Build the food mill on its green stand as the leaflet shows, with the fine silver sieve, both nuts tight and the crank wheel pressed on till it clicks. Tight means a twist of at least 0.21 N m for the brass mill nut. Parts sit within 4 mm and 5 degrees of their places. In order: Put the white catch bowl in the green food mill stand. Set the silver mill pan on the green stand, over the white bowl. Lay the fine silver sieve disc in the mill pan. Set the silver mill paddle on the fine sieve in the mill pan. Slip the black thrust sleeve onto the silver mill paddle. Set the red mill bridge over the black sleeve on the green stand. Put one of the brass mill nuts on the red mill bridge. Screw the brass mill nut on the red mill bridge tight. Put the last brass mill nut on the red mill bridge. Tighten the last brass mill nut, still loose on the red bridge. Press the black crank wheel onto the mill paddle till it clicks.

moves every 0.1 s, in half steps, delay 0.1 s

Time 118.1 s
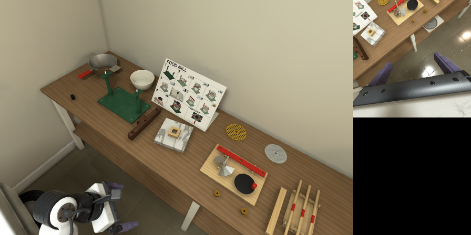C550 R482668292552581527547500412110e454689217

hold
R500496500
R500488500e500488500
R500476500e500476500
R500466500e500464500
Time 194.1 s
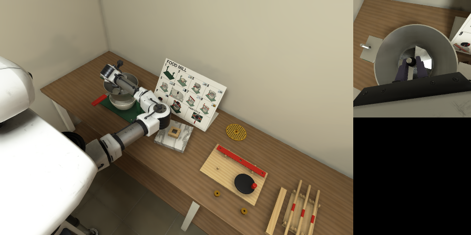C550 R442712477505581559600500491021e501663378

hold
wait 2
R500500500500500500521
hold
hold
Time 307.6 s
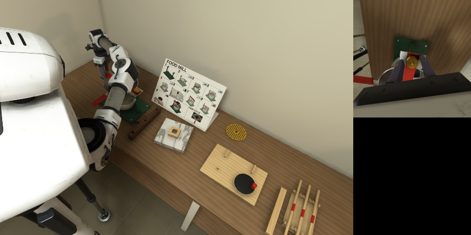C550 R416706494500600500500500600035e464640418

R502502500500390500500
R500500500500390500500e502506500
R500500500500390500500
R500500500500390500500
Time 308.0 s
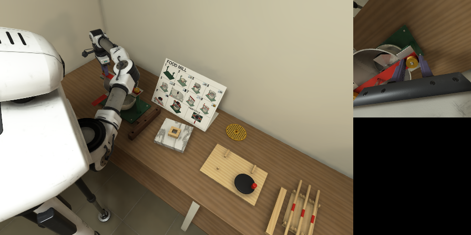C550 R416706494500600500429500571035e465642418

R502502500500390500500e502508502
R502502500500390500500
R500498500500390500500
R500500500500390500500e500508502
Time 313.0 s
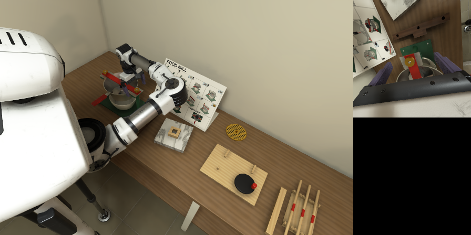C550 R472700450518598500438511423110e517633380

R589516428495486491500e548496416
R591518430495488491500e544500414
R589518430495488491500e536494413
R589518430495486491500e530496412
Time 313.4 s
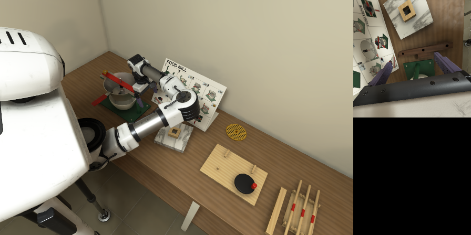C550 R490703436523597499446512417110e526632362

R587518429497486492500e526498408
R589518430497486492500e523500406
R589518430495488491500e516498407
R589520430495488491500e510498409
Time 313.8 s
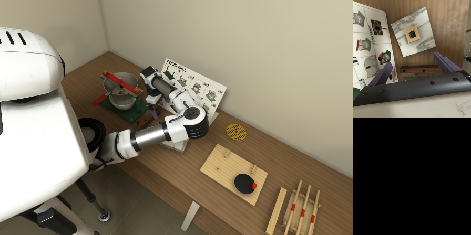C550 R508707421529596499455513411110e531632343

R587520429495486491500e504498410
R589518430495486491500e500500410
R589520430495488491500e496502413
R589520430495488491500e491500417
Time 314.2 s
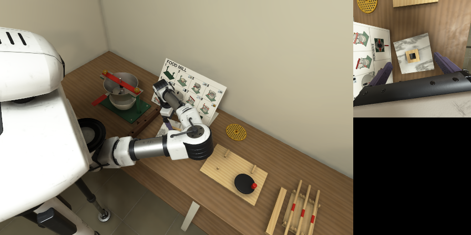C550 R527711407534594499465512407110e532632324

R586520431495486491500e489502419
R586520431495486491500e485500422
R587522429495488491500e483504426
R589522430495488491500e480504430
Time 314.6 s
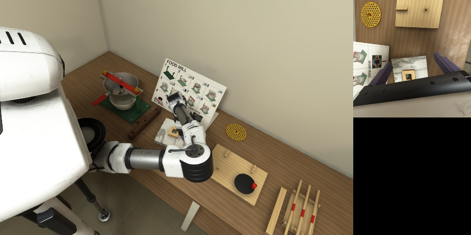C550 R542715395539592499474511404110e530632312

R588520432495488491500e480504434
R588520432495488491500e479506440
R587520429495486491500e479508444
R587520429495486491500e479508448
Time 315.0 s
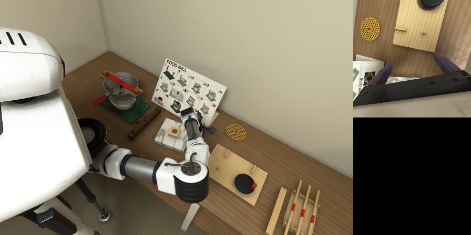C550 R563720379545589500484508402110e525634296

R586520431495488491500e482512456
R588522432495488491500e483512462
R588520432497486492500e483512464
R589520430497486492500e483514464
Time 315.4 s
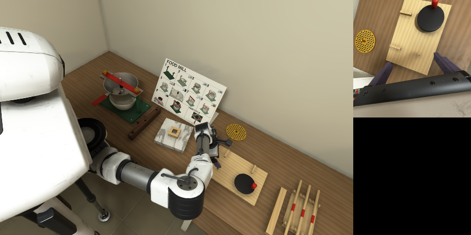C550 R579724366549587501493505400110e522636289

R587520429495488491500e488518473
R586520431495488491500e492520479
R586520433495488491500e494522481
R582518437497488492500e497520488
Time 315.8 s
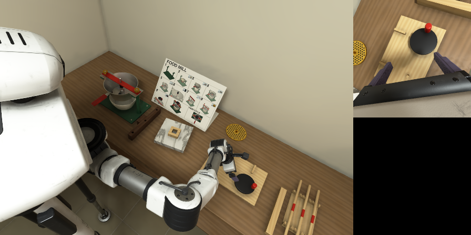C550 R599729350554584503504502400110e519640282

R565516448497490492500
R546510462499492494500
R524506480
hold
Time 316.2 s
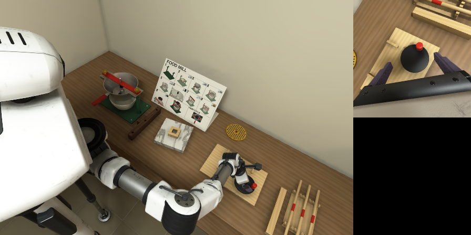C550 R609731342557582505509500400110e519643281

hold
hold
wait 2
R502500502
hold
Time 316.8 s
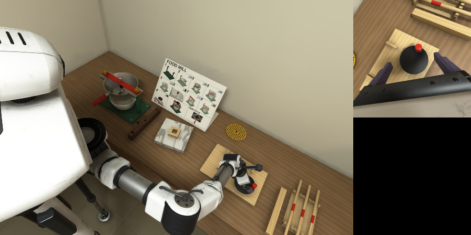C550 R609731342557582505509500400110e519643281

R500500502
hold
hold
R504520500498500500500
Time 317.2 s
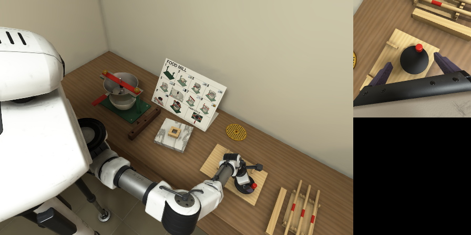C550 R609731342557582505509500400110e519643281

R508540501
R510550501
R510546501
R508544501
